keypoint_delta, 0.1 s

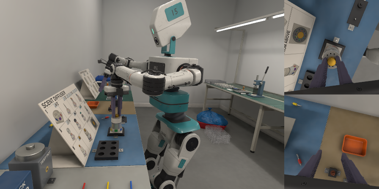R -306 270 1226, -37 93 -7, -19 0 98, 60. L -131 338 880, 0 100 0, 82 0 57, 25. Base. Camera 449, 1 24 97, 100 -5 0

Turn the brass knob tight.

L500500500483500477517500523 B500500500
